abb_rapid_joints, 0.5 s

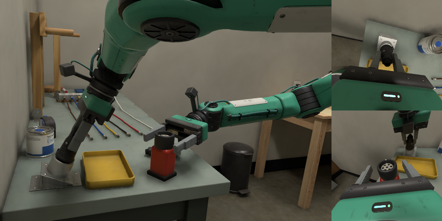R joints 50 24 -73 83 -47 25 -82, 622 92 93, 17 97 -17, 98 -17 0, 90. L joints 87 24 -105 68 66 -77 106, 772 238 94, 29 35 -89, 82 -57 4, 35. Torso joints 647. Camera 292 642 320, 50 -84 -22, -85 -52 7
T_ROB_R: MoveAbsJ [50.5,24.5,-72.7,82.9,-46.9,25.5,-81.6], vmax, fine, tool0;
T_ROB_R: g_MoveTo 89.7;
T_ROB_L: MoveAbsJ [87.0,24.5,-105.4,68.4,66.0,-77.1,106.4], vmax, fine, tool0;
T_ROB_L: g_MoveTo 34.7;
Set_torso [647.0];

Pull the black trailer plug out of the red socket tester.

T_ROB_R: MoveAbsJ [50.7,23.8,-72.6,81.7,-46.6,26.1,-81.6], vmax, fine, tool0;
T_ROB_L: MoveAbsJ [84.5,23.7,-105.4,64.4,65.4,-74.0,104.5], vmax, fine, tool0;
T_ROB_L: g_MoveTo 0.0;
Set_torso [645.2];
